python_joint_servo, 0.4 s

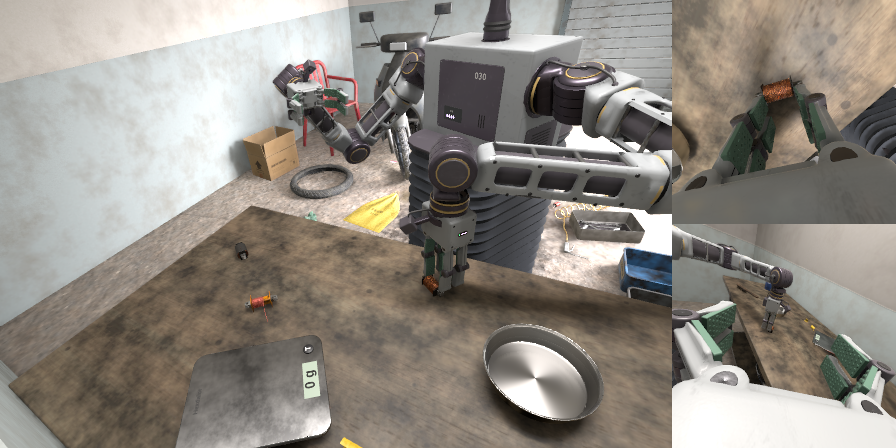R joints 30 27 -3 118 -75 80 -36, 499 -95 1171, 7 99 -15, 100 -6 4, 112. L joints 72 69 -69 116 -94 96 37, 496 317 937, 0 0 -100, -15 -99 -1, 38. Torso joints 290. Camera 889 673 1415, -37 -74 -56, -85 51 -11
right.servo_j([0.532, 0.466, -0.059, 2.053, -1.317, 1.397, -0.629])
right.gripper.move(0.112)
left.servo_j([1.264, 1.212, -1.213, 2.025, -1.646, 1.678, 0.641])
left.gripper.move(0.038)
torso.move(0.290)

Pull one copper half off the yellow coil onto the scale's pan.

left.servo_j([1.263, 1.214, -1.213, 2.025, -1.645, 1.677, 0.641])
left.gripper.move(0.028)
